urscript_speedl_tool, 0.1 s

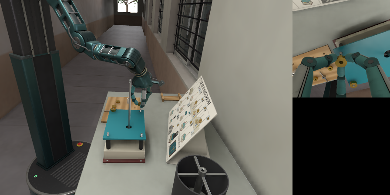R 0 422 796, -1 100 0, -73 -1 -68, 22, tips 0 -19 152, 16 9 152, -17 10 153. Base. Camera 586, 3 44 90, 100 -6 0

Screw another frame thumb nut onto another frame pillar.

speedl(in_tool([-0.002, -0.004, 0.061, 0.00, -0.05, -0.01]), a=5)
rq_move(244)
set_thumb([0.000, 0.000, 0.000])
set_index([0.000, 0.000, 0.000])
set_middle([0.000, 0.000, 0.000])
set_base([0.000, 0.000, 0.00])
